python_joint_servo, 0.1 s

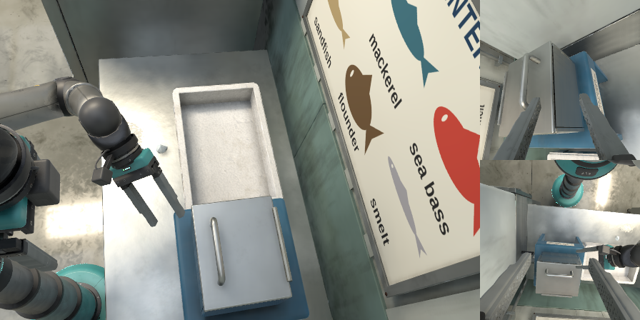R joints 165 16 -120 69 -23 115 -131, 270 -66 793, 0 0 -100, 0 100 0, 80. L joints 43 38 -27 131 -111 84 -36, 395 26 483, 41 -64 -65, -85 -1 -52, 54. Torso joints 528. Camera 414 -226 1267, 17 41 -90, 98 -16 11
right.servo_j([2.882, 0.271, -2.099, 1.200, -0.399, 2.009, -2.293])
right.gripper.move(0.080)
left.servo_j([0.745, 0.655, -0.468, 2.293, -1.943, 1.472, -0.632])
left.gripper.move(0.054)
torso.move(0.528)

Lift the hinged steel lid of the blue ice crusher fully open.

right.servo_j([2.882, 0.270, -2.098, 1.199, -0.398, 2.009, -2.292])
left.servo_j([0.751, 0.596, -0.554, 2.281, -2.067, 1.451, -0.629])
